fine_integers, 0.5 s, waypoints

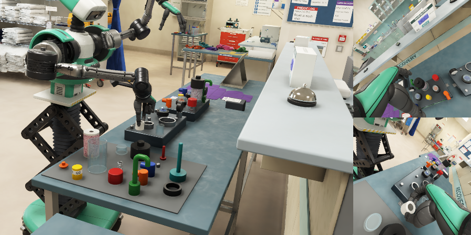R 446 -271 121, 0 0 -100, -14 99 0, 27, tips 16 26 124, 24 68 125, 7 69 125, -10 41 57, -22 41 52. L 426 252 447, 0 0 -100, -100 0 0, 96, tips 15 12 123, 21 -106 124, 4 -106 125, -13 -107 122, -28 -104 102. Base. Camera 818 -1459 575, -18 93 -33, 97 21 8
44647,-27102,12133,2139,-31309,-2,2737,1571,2608,12441,2362,6835,12524,662,6855,12523,-970,4093,5715,-2154,4055,5198,42639,25216,44657,-22214,22167,53,9600,1507,1201,12308,2108,-10567,12423,399,-10620,12530,-1252,-10690,12154,-2813,-10441,10220,0,0,0

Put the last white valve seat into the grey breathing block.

44276,-16048,11821,-1263,-31430,-135,1239,1650,3766,12154,2349,6356,12429,653,6255,12325,-1069,4327,5560,-2170,4199,5073,42631,25233,44684,-22212,22167,45,9600,1507,1201,12308,2108,-10566,12423,399,-10619,12530,-1252,-10691,12154,-2813,-10440,10220,-11,6,2
